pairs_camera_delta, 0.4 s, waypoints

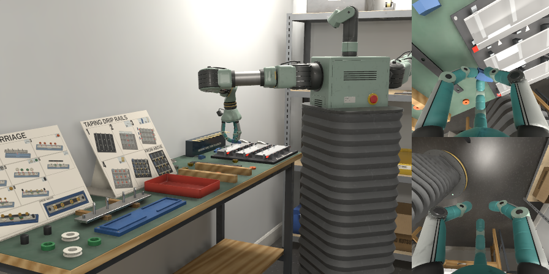R 761 -53 2748, 2 99 10, 86 -7 51, 37, tips 0 -27 146, 23 14 147, -23 13 146. L 128 11 2550, 10 96 25, 40 -27 88, 15, tips 0 16 145, 12 -7 145, -14 -8 146. Base. Camera 505, 0 -99 -16

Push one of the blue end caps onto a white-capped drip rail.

R: position x=+0 y=+0 z=+0 grip=+1 thumb thumb_x=+0 thumb_y=+1 thumb_z=+0 index index_x=+0 index_y=+0 index_z=+0 middle middle_x=+0 middle_y=+0 middle_z=+0 | L: position x=-77 y=+11 z=+45 rotation rx=+3.2 ry=+30.3 rz=+2.3 grip=-15 thumb thumb_x=+0 thumb_y=-5 thumb_z=-2 index index_x=-4 index_y=+3 index_z=-2 middle middle_x=+6 middle_y=+5 middle_z=-3 | base forward=+0 left=+0 turn_left=+0.0
